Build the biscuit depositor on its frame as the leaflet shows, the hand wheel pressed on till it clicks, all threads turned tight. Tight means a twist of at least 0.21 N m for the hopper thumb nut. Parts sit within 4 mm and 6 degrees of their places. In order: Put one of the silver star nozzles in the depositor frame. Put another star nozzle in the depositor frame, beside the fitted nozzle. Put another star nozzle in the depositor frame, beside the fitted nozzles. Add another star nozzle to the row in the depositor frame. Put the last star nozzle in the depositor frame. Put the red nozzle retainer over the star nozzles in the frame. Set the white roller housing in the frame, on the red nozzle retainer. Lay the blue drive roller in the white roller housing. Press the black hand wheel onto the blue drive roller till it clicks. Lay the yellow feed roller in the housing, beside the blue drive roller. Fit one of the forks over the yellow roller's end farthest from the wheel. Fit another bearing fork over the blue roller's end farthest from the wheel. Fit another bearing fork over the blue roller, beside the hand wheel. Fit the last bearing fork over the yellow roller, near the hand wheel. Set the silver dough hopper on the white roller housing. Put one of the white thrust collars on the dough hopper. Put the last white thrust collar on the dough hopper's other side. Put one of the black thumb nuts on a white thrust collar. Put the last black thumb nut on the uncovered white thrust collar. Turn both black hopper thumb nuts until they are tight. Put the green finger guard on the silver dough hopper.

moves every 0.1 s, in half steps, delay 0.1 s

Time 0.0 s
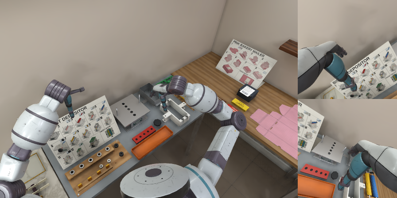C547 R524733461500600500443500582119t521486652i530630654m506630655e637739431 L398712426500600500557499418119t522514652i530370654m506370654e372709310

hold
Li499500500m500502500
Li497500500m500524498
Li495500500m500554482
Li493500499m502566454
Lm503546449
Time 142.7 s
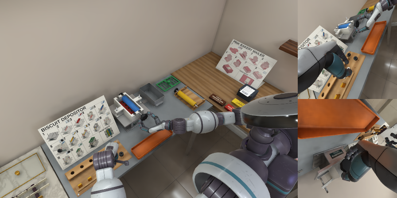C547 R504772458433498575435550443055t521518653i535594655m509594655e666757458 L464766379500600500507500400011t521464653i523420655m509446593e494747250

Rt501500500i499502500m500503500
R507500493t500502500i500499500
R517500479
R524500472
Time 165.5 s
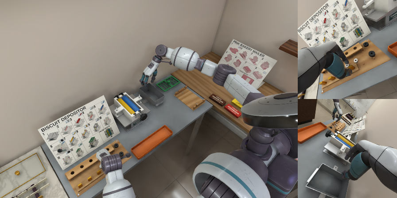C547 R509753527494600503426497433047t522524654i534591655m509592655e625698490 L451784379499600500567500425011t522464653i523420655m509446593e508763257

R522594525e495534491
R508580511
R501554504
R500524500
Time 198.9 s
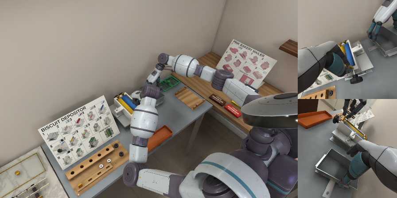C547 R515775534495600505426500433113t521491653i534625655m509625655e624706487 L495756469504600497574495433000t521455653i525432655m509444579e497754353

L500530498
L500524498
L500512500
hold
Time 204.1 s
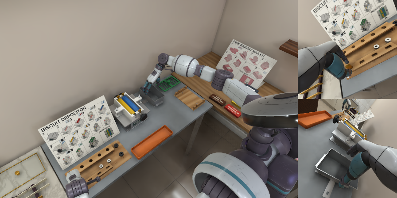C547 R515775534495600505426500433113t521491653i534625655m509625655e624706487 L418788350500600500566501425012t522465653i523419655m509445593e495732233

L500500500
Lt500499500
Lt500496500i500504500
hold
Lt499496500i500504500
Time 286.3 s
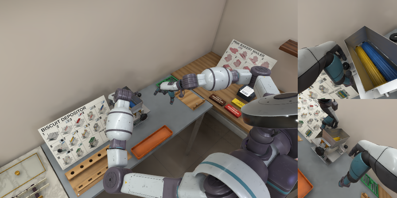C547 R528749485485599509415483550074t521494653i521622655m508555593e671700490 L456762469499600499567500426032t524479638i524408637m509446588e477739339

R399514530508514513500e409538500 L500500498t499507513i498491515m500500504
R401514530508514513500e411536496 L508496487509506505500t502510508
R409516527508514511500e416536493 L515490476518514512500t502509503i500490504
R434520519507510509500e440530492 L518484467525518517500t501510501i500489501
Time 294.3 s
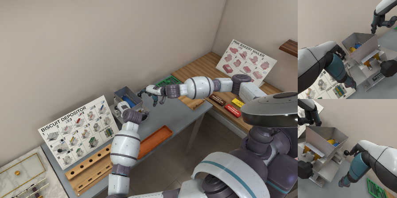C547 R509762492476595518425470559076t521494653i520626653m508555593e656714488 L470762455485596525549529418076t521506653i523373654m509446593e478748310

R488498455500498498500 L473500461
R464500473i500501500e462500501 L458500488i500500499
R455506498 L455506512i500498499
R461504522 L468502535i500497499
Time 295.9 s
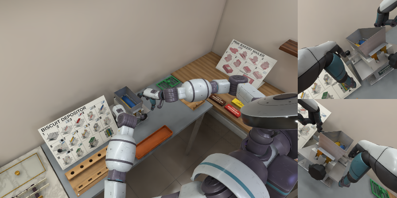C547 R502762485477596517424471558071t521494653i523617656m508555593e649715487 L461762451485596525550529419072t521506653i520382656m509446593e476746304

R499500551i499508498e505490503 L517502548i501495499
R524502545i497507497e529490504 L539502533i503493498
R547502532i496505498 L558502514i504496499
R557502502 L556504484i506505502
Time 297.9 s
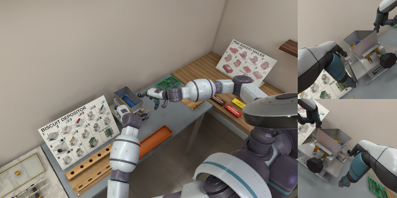C547 R508763485476595518424470558073t521494653i518621654m508555593e657715487 L467763449484595525550530418073t521506653i524380655m509446593e477747303

R461502524i503503500e462500501 L471500536i498498499
R475494540i502508498e476492503 L490492544i499496498
R486486546i500512497e490486503 L502486544i501493498
R492480544i498510497e497482505 L508478541i503489498
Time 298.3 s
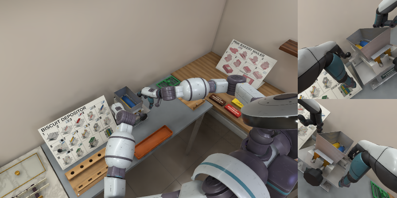C547 R500762488477596517424471558071t521494653i525615656m508555593e648715487 L460762453485596524551529419070t521506653i519386656m509446593e475745307

R495476541i496511497 L513474539i504491498
R501486520i498501500 L507486519i501498500
R501494504i499497501 Li500501501
L497500496500500500500i499503501
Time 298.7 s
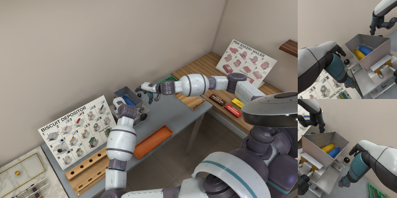C547 R500758495477596517424471559076t521494653i521626654m508555593e648712488 L462758460485596524550529418075t521506653i522375654m509446593e475744314

hold
hold
hold
L510518501
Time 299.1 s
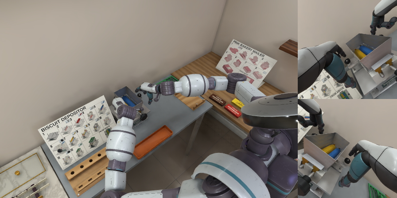C547 R499758494477596517424471559074t521494653i521623654m508555593e647712488 L462758460485596525550529418074t521506653i521378655m509446593e475744314

L518532496
L529526488
L534508481
L536504471i500505501
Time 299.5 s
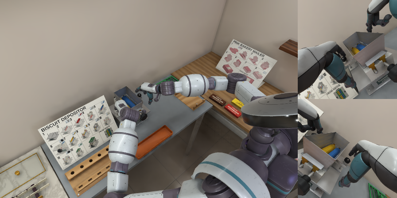C547 R499758494477596517424471559074t521494653i521623654m508555593e647712488 L466762459485596525550529418076t521506653i521373653m509446593e477747313

L529504460i500508502
L508502455i499509502
L486500457i499506502
L468498476i500501500
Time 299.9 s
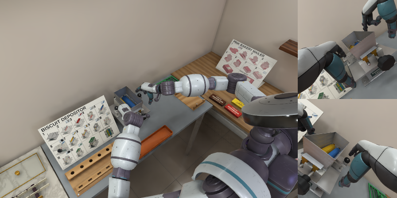C547 R499758494477596517424471559074t521494653i521623654m508555593e647712488 L469763449485596525550529418072t521506653i521380655m509446593e478748303

L459502495i500498500
L462502519e488486514
L475500536
L494500543i501496499
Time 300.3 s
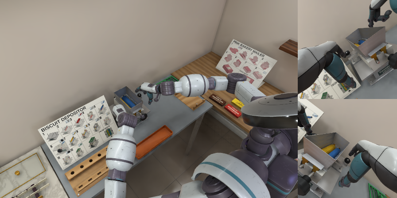C547 R499758494477596517424471559074t521494653i521623654m508555593e647712488 L462763451485596524550529419071t521506653i519384656m509446593e476745305

L516500544i502493498
L539500533i504490497
L557500520i505492498
L555502492i506504502
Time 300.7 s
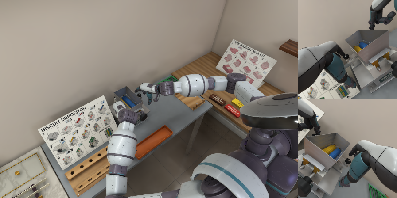C547 R498758494477596518424471559074t521494653i521623654m508555593e647712488 L464763457485596525552529420079t521506653i518368651m509446593e477747310

L538504467i504509503
L508502455i501508503
L484500458i499504501
L468500476i498502501
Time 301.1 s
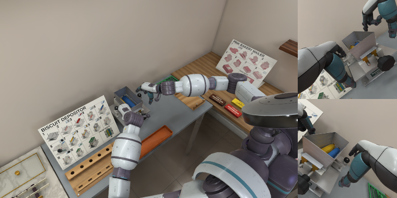C547 R500758494477596517425471559074t521494653i521623654m508555593e648712488 L470763450484596525550529419074t521506653i524377654m509446593e478749306

L463502497e486482490
L465500521i499500500e488484514
L473498536
L486496542i500493498
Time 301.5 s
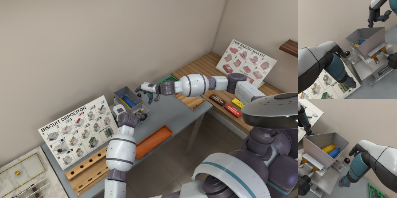C547 R499758494477596518424471559074t521494653i521623654m508555593e647712488 L463763450485596525550529418070t521506653i520386656m509446593e476745303

L500490544i502489498
L508480545i503484497
L512474547i503478496
L517478538i504475495
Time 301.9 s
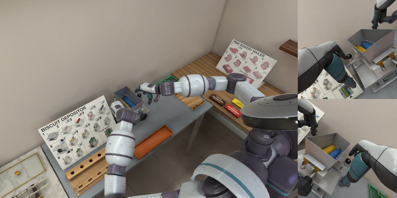C547 R498758493477596518424471559074t521494653i521623654m508555593e647712488 L461759458485596525552529419074t521506653i521378654m509446593e476745313

Li501495499
Li499505501
Li499508502
hold
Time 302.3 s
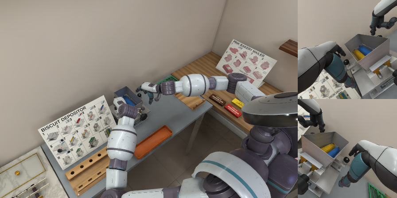C547 R500758494477596517425471559074t521494653i521623654m508555593e648712488 L463758461485596524550529418075t521506653i522375654m509446593e476745315

hold
L500502502
L498500500
hold
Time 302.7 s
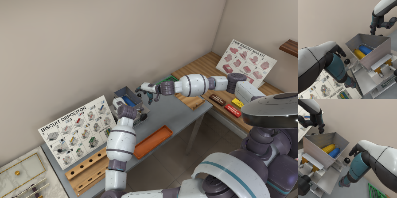C547 R499758494477596517424471559074t521494653i521623654m508555593e647712488 L462759460485596525550529418074t521506653i522377654m509446593e475745314

hold
hold
L500502500
R497502505497502496500t500505500i500496500 L497504505496498499500t500497500i500504500
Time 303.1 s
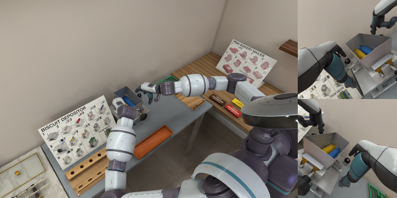C547 R499758494477596517424471559074t521494653i521623654m508555593e647712488 L461758460485596525550529418074t521506653i522377654m509446593e475744314

R488508514490508489500t500508500i500493500 L492506513489494491500t500493500i500508500
R478510519483512482500t500511500i500491500 L485510524482488486500t500491500i500510500
R473514524481514478500t500511500i500490500 L480512529476486485500t500490500i500510500
R473514524481512478500t500510500i500490500 L480514529475484483500t500489500i500510500
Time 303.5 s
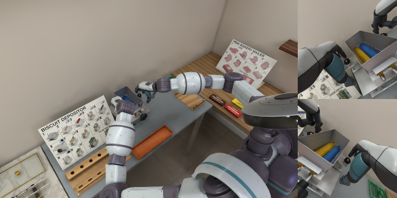C547 R496760497489599509427486567057t521506653i521612655m508555593e638710488 L459761463492599512558514420058t521496653i522389655m509446593e475742325

R477514521483506480500t500510495i500489496 L483512526478482485500t500490498i500510495
R484510516488494485500t502511487i502490490e462482501 L491510519484478488500t501490491i501510489
R493506507495482493500t502510484i502490486e490484503 L495504509491474495500t502490484i502509484
R500502502498478498500t502506486i503492485 L500504500498472500500t502491483i502509486
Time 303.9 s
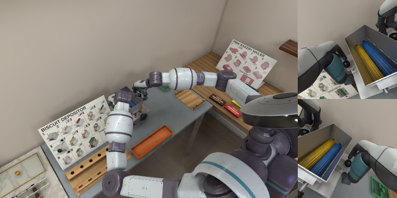C547 R493763500500600500425500566037t523519644i522598647m508555593e630708488 L456763467500600500569500427039t522483648i523402646m509446593e476740336

R502502498500478502500t501506492i502491491 L504500499500472502500t501493489
R500504500500482502500t500506497i501497496 L502504498500474502500t501493495i501504497
Rt500504499i501497499 L500504500500478502500t500496498i500503499e506500515
Rt500501500 L500504500498484500500i500503500
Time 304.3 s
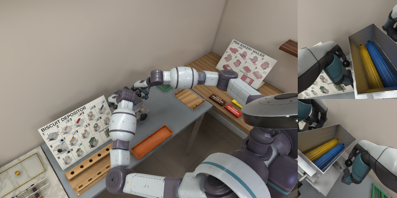C547 R493764500500600500416500555025t524527634i525590635m508555593e631707489 L457764466500600500582500443025t524473634i525410635m509446593e479741340

Ri500498500 L500502500498492500500
R502502500i499500500 L500500500
Rt500503499i500497499m500500499 Lt500497499i500503499m500500499
Rt500502500i500499500m500500501 Lt500501500i500501500m499500500
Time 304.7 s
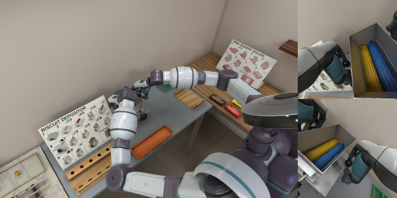C547 R493764500500600499416500555023t524528633i525588635m508555592e632707489 L457764466500600499585500447022t524472633i525413635m509446593e480741342

Rt500501500m500500501 Lt500500501i500499500
Lt500500501
R498500498i500501500
hold
L500500500
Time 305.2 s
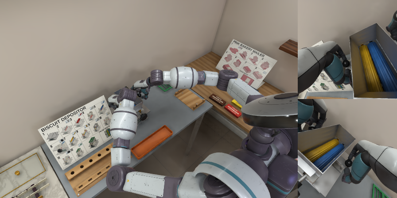C547 R492764500499600499416500555022t524529633i525588635m508555593e631707488 L457764466500600499585500447021t524471634i525412635m508446593e480741342

R500500500
hold
Rt500501500i500499500 L500500502t500498500i500501500
Rt500505500i500495500 L500498502t500495500i500505500
R500498500 L499496504
Ri501495500 Li500502500
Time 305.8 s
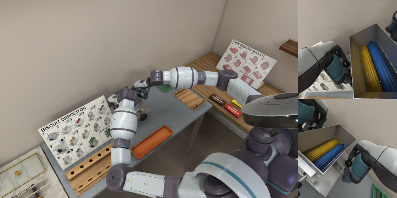C547 R492764500500600499416500555018t524532633i525585635m508555593e631707488 L457764467500600499585500447017t524468633i525414635m508446593e480741342

Ri501495500 Li500499500
Rt500501500i501495500 Lt500499500
R500500498t500502500i499500500 Lt500498500
Rt500503500i500501500 Lt500497500
Rt500504500
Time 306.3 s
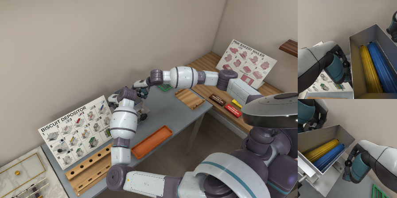C547 R492764500500600499416500555012t524535634i526581636m508555593e631707488 L457764467500600499585500447014t524465634i525414635m508446593e480741342

Rt500504498i501493498m500500498 Lt500498500
Rt501510495i502486494m500499496 Lt500502499i500502499
Rt502516492i503481491 Lt501497497i501507497m501500498
Rm500500496 Lt501490495i502513495m501501496
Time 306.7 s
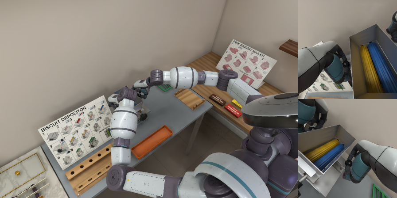C547 R492764500500600499416500555009t524537633i526580635m508554590e631707488 L457764467500600499585500447013t524464633i525415635m508446593e480741342

Rt502516493i503482492m501500496 Lt502484493i503517493
Rm501500496 Li503515494m500500496
Rm500500496 Lt502484494i503515494m500500496
Rm500500496 Lm500500496
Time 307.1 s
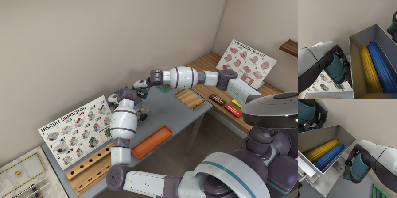C547 R492764500499600499416500555008t524538633i526579635m509554585e631707489 L457764467500600499585500447008t524462632i527419634m509446588e480741342

R502498500500512500500 L500498500500512500500m500500496
R502500500500524500500m500500496 L500498500500524500500m500500496
R502498498500530500500 L498498500500530500500
R502498498500532500500 L498498500500532500500m500499497
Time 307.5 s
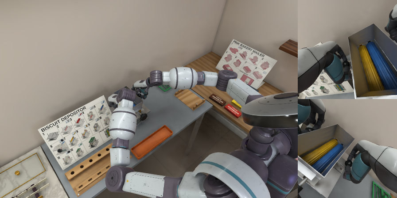C547 R492764500499600499423500564009t523538633i526579635m509554581e630708488 L456764467499600499578500438008t525461632i527419634m509446582e478740339

R502498500502532500500m500502498 L500498502502532500500
R502498500502532498500e475500495 L500498502502532498500
R502498500500534498500 L500498500500532498500m500499498
R502498500500534500500 L500498502500534498500
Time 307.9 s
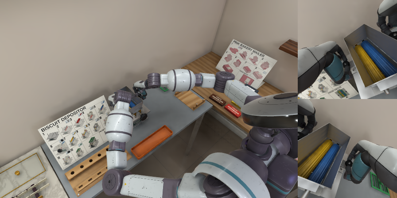C547 R492764500499600499437500578009t522537633i526579635m509556578e626709487 L456764467499600499564500423008t527461632i526419634m509445580e476739336

R504498499502534500500 L500498502502534500500
R504498499502532500500 L500498500502532500500
R504498499502520498500 L500498500500520498500
R504498499 L500498502500508498500
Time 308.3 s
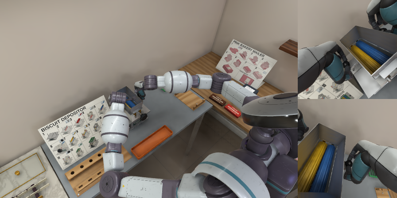C547 R492764500499600499457500591010t521537633i526578635m509556578e621711485 L456764467499600499544500410009t528461633i526419634m509444578e474737333

R504498499500504500500t507517493i503484492
hold
hold
R504500499t505514494i502486494 L502500500t498487495i502512495
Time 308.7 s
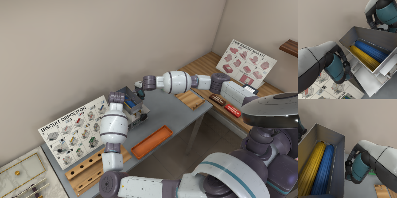C547 R492764499500600499461501592010t521537633i526579635m509556578e620711485 L456764467500600499541500409009t528461633i526420634m509444578e474737333

Rt502505498i501494498 Lt499495498i501505498
Rt500499500i500499500 Lt500501500i500501500
R504498499500500500500i500501500 L502500502500500500500i500499500
R504500499500488500500t500499500e511490507 L502500500500488500500t500501500
R502500502500476500500 L502500500500476500500i500499500
R502500502500470500500t500497500i499501499 L502500500500470500500t500502500i500498499e505504509
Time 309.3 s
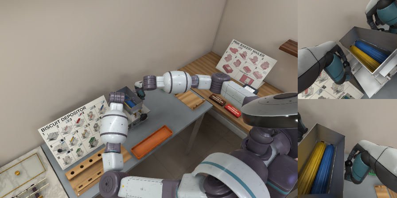C547 R492764499500600499457501591012t520536633i526581636m509556578e621710485 L456764468500600500545500410012t528463633i526418635m509444578e474737334

R502500502500468500500t501493501i499506499m500499504 L502500500500468500500t499507501i500494500m500501504
R500498500500466500500t503493500i499508499m500498508 L500498500498468500500t497509501i499494500m500502508
R500498500498466502500t503496500i499506500m500498509 L500498500498468502500t497505500i499497501m500502509
R498498500498468502500i500502501m500499509 L500498500500468502500m500500508
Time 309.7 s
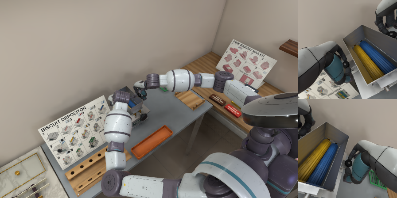C547 R493764500501600500438500578021t522529633i525586634m509555582e626709487 L456764467501600500564499423020t527470634i526413635m509446583e476738336

R500500502498468502500i500499501m500500506 L502500500500468500500t499500499m500499506
R500500502500468500500m500501504e519488507 L502500498498468500500t499500500
R500500502500470500500 L502500500498472502500m500500502
R498498500498482502500m500500501 L502500500498482502500m500500501
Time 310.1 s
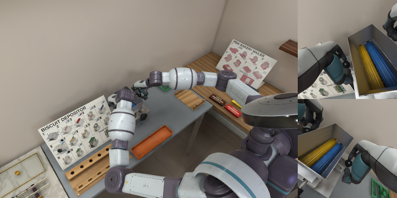C547 R493764500500600500421500561022t523528633i525588635m509554591e630707488 L456764467501600500580499441022t525471633i525412635m509446591e479740340

R500500500498494502500
L498498500
hold
hold
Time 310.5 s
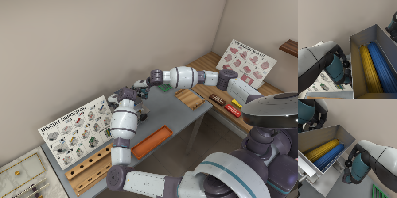C547 R492764500499600500416500555022t523528633i525588635m509554592e631707489 L457764467500600499585500447022t524471633i525412635m509446592e480741342

hold
Rt501503500i501496500 Lt500496500i501504500m500500501
Rt501505500i501495500 Lt500495500i501505500
Ri500495500 Li501505500
Rt500503500i500495500 Li500501500
